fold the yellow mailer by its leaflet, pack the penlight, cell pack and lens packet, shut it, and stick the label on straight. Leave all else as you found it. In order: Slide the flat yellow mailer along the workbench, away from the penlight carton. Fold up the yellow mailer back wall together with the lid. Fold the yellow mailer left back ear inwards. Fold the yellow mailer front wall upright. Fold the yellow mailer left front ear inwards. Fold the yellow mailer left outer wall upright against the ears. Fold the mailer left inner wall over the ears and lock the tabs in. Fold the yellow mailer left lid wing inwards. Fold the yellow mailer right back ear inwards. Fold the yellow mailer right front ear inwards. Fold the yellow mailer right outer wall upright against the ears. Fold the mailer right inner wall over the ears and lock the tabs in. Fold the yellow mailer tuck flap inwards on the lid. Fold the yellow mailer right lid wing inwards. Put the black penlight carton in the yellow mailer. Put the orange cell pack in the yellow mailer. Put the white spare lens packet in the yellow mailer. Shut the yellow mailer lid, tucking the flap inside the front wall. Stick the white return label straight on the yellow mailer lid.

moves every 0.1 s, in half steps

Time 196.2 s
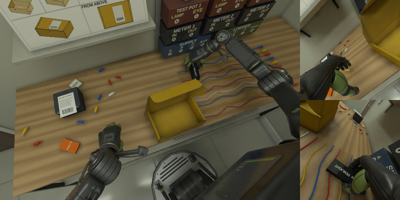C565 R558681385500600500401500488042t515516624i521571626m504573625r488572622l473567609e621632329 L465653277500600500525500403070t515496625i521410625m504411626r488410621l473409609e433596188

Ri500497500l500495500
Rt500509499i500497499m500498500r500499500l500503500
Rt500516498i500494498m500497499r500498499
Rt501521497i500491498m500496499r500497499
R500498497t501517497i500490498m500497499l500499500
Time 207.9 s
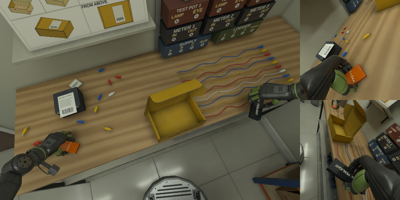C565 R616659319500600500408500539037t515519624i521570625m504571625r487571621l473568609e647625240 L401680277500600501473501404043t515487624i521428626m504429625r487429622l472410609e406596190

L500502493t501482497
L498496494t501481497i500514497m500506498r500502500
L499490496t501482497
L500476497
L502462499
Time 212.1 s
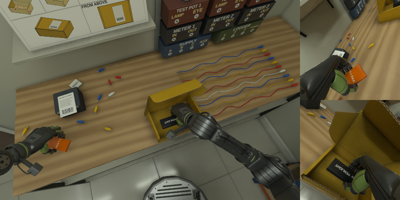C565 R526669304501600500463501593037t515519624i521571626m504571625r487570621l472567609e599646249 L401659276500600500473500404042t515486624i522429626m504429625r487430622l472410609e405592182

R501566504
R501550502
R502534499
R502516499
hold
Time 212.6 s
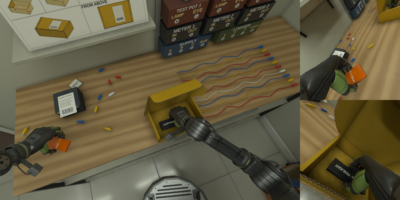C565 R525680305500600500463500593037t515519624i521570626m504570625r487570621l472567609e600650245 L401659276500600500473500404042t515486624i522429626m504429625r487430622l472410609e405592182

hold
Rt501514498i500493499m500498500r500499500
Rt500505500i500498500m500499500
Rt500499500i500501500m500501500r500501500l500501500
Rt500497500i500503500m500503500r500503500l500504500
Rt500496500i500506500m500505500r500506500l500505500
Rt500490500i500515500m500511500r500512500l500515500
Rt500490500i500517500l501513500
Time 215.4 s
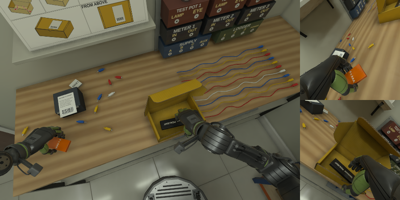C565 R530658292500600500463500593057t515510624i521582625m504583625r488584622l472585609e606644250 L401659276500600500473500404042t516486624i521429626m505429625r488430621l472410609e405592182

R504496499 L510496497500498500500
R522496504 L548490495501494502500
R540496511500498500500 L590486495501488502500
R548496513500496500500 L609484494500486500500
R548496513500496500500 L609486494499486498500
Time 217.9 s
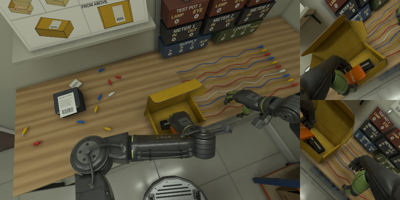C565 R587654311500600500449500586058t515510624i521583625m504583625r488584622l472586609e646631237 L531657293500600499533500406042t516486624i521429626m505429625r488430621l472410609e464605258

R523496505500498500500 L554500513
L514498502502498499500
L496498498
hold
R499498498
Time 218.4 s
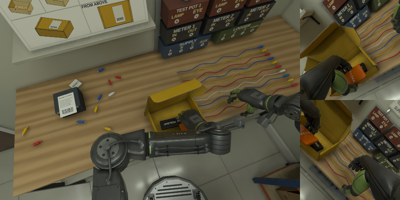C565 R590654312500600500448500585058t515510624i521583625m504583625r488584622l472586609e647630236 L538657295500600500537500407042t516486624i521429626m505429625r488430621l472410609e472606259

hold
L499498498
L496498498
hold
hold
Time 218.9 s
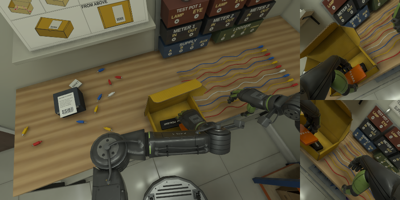C565 R590654312500600500448500585058t515510624i521583625m504583625r488584622l472586609e647630236 L538657295500600500536500407042t516486624i521429626m505429625r488430621l472410609e471606259

hold
hold
L485508530e494498499
L472522561500498500500e492498499
L472536557
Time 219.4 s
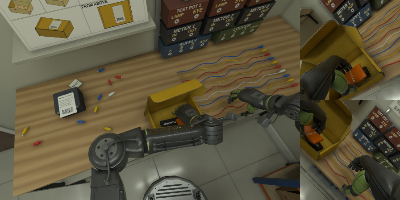C565 R590654312500600500448500585058t515510624i521583625m504583625r488584622l472586609e647630236 L535660302500600500537500407042t516486624i521429626m505429625r488430621l472410609e470606259

L481548535
L491552519
L497548507
L498536501
L496526498
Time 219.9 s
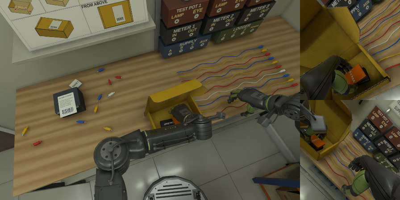C565 R590654312500600500448500585058t515510624i521583625m504583625r488584622l472586609e647630236 L532674308500600500537500407042t516486624i521429626m505429625r488430621l472410609e471612257

hold
L498502497
hold
L498502497500500500500
Lt501485498i500509498m499503499
Lt500495500i500503500m500501500r500501500
Lt500501500i500499500m500499500r500499500l500499500
Lt500503500i500497500m501497500r500496500l500497499
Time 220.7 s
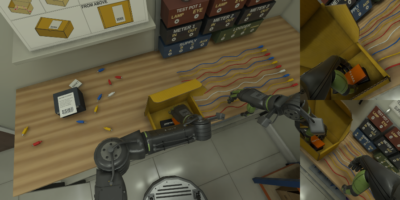C565 R590654312500600500448500585058t515510624i521583625m504583625r488584622l472586609e647630236 L532675308500600500537500407045t515488624i521428626m504428625r488429621l472410609e471613257

Lt500505500i500495500m500495500r500494500l500495498
L499500498t500516500i500478499m500480500r500485501l499487494
Lt500514500m500481500r500483501
Lt500506500i500486499m500485500r500484500l500494497
Ll500502501
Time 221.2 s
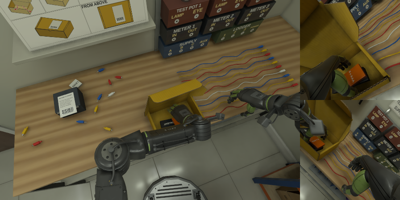C565 R590654312500600500448500585058t515510624i521583625m504583625r488584622l472586609e647630236 L532675308500600500537500407079t515501625i521406625m505407625r488409622l472398604e471613257

Ll500505503
L498494497m499500500l500506503
L496478498
L498458497e497474507
L505436487e496466508
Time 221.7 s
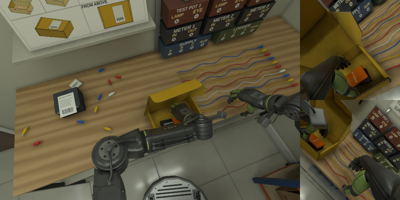C565 R590654312500600500448500585058t515510624i521583625m504583625r488584622l472586609e647630236 L532669307500600500537500407078t515500625i521406625m504407625r488406622l472405607e470611258

L509422471e499464508
L520436445e505474507
L526456430500498500500e513486505
L518466453500484500500
L497470482498470501500
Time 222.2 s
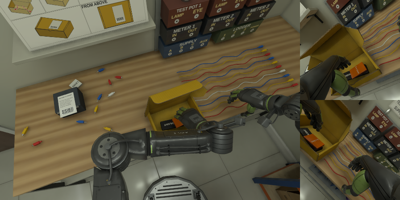C565 R590654312500600500448500585058t515510624i521583625m504583625r488584622l472586609e647630236 L537655295500600501545501411078t515500625i521406625m504407625r488406622l472405607e472605259

L467474489498466501500e501474504
L439478480500468500500e470452502
L415484470500476500500e442442494
L403492461500484500500e424436485
L400496458498490501500e418446475
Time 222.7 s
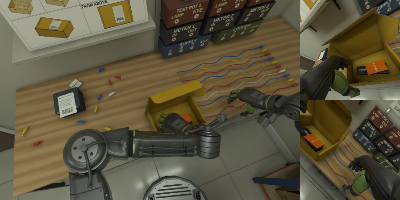C565 R590654312500600500448500585058t515510624i521583625m504583625r488584622l472586609e647630236 L517651288500600501564501423078t515500625i521406625m504407625r488406622l472405607e462592258

L398498457497492500500e412472466
L398498460497492500500e411490458
L398500460498492501500e411498450
L400500458498492501500e410498441
L400496458500492500500e417494434
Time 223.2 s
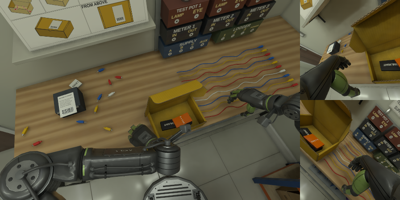C565 R590654312500600500448500585058t515510624i521583625m504583625r488584622l472586609e647631236 L492651278500600500569500428078t515500625i521406625m504407625r488406622l472405607e437588246

L400498458500492500500e417494424
L400500458498492501500
L400500458498492501500
L400498458500492500500
L400498458500492500500
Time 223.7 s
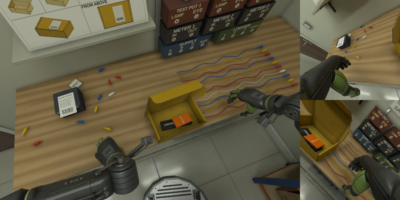C565 R590654312500600500448500585058t515510624i521583625m504583625r488584622l472586609e647630236 L462651266501600500575499434078t515500625i521406625m504407625r488406622l472405607e415588220

L401498460501492502500
L401498460501492502500
L401498460498490501500
L401496460500490500500
L401498460501492502500
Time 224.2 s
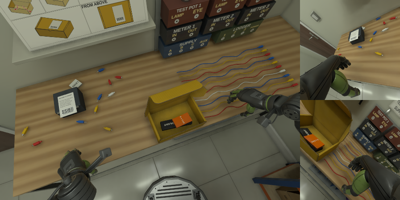C565 R590654312500600500448500585058t515510624i521583625m504583625r488584622l472586609e647630236 L434651255500600500580500441078t515500625i521406625m504407625r488406622l472405607e405591185

L400498466501490502500
L399498478500486500500e508510425
L405498511500478500500e504506482
L417496546501472502500e494500541
L438496576500468503500e492490586
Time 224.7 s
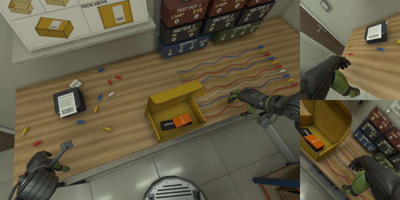C565 R590654312500600500448500585058t515510624i521583625m504583625r488584622l472586609e647630236 L408651258500600500590500457078t515500625i521406625m504407625r488406622l472405607e406592173

L458500586498468501500e496486606
L480498558501478502500
L497496517
hold
hold
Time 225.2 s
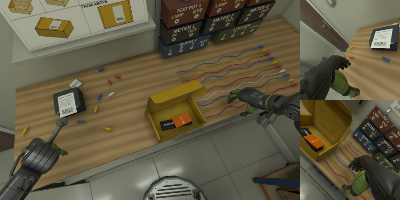C565 R590654312500600500448500585058t515510624i521583625m504583625r488584622l472586609e647630236 L404651268500600500595500469078t515500625i521406625m504407625r488406622l472405607e405590188

hold
hold
L502500503
hold
hold
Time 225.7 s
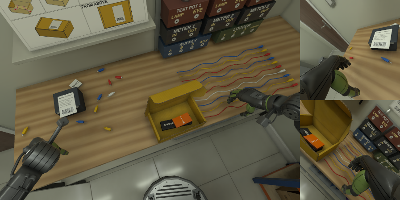C565 R590654312500600500448500585058t515510624i521583625m504583625r488584622l472586609e647630236 L404651269500600500595500469078t515500625i521406625m504407625r488406622l472405607e405590188

hold
B503501496
B513506484
B527511469
L499504508 B539515455
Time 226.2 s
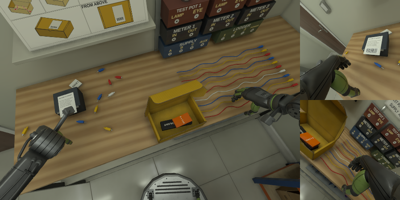C565 R595653315500600501454500589058t515510624i521583625m504583625r488584622l472586609e647630236 L407650283500600501593501463078t515500625i521406625m504407625r488406622l472405607e403590200

B546517447
B548518444
B545517448
B538514457
B526510470
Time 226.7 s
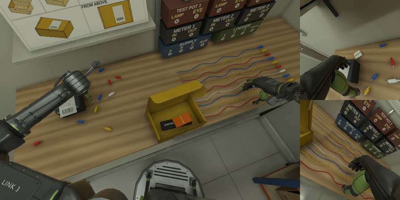C565 R610654328500600499471501596058t515510624i521583625m504583625r488584622l472586609e646630238 L419652332500600500584500446078t515500625i521406625m504407625r488406622l472405607e400590250

L503492490 B512505485
hold
hold
hold
hold
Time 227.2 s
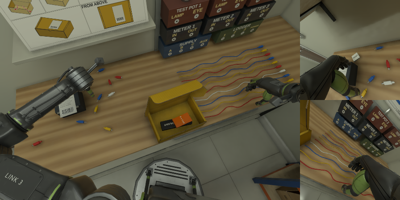C565 R611654326500600500473500596058t515510624i521583625m504583625r488584622l472586609e646630238 L421651334500600501583500445078t515500625i521406625m504407625r488406622l472405607e401590256

hold
hold
hold
hold
hold
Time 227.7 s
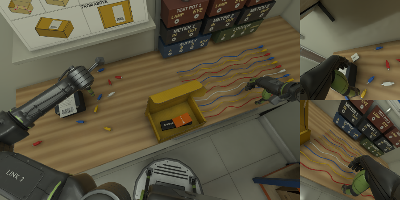C565 R611654327500600500473500596058t515510624i521583625m504583625r488584622l472586609e646630238 L421651335500600500583500445078t515500625i521406625m504407625r488406622l472405607e401590257

L508516536
L515536573
L515548583
L505552577500502500500
L491558567
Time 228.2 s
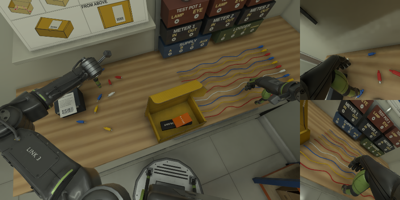C565 R611654328500600500473500596058t515510624i521583625m504583625r488584622l472586609e646630238 L423663354500600499583499444078t515500625i521406625m504407625r488406622l472405607e408592273

L475562555
L448548534e518512526
L424526514
L410506500
L403500491
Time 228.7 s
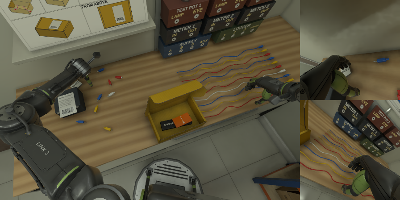C565 R611654327500600500473500596058t515510624i521583625m504583625r488584622l472586609e646631239 L404672360501600500583499444078t515500625i521406625m504407625r488406622l472405607e411595277

L403498488
L411496489501500502500
L445496492
hold
hold
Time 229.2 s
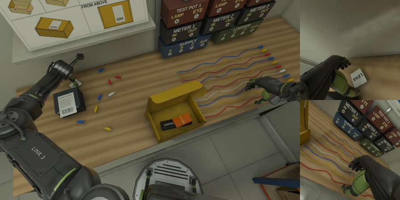C565 R611654327500600500473500596058t515510624i521583625m504583625r488584622l472586609e646631239 L389672359500600500583500444078t515500625i521406625m504407625r488406622l472405607e409596273

hold
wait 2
L500496497
L499496496
hold
hold
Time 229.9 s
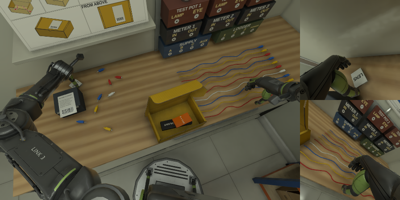C565 R611654327500600500473500596058t515510624i521583625m504583625r488584622l472586609e646631239 L389672358500600500583500444078t515500625i521406625m504407625r488406622l472405607e408596272

hold
L510520500500502500500
L518542502500504500500e514512520
L514544500500504500500e514510520
L506530498
